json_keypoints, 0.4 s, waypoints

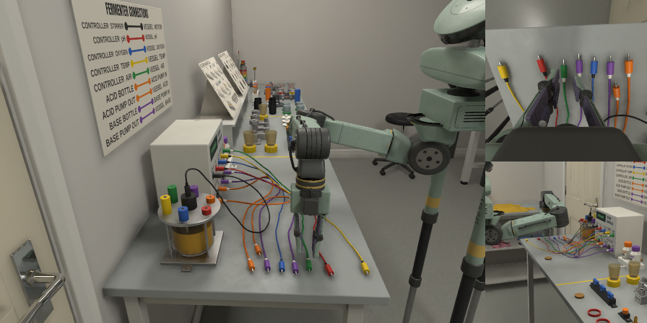R 611 327 54, 2 11 -99, 100 -5 1, 24. Base. Camera 692 969 528, 9 -92 -37, -100 -8 -4
{"arm": {"points": [609.0, 314.3, 173.3, 588.8, 328.1, 53.8, 632.7, 326.2, 54.2]}, "base": [0.0, 0.0, 0.000]}

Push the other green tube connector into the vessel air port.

{"arm": {"points": [606.2, 311.8, 139.2, 584.5, 326.0, 20.0, 628.4, 324.7, 20.0]}, "base": [0.3, 0.0, 0.000]}
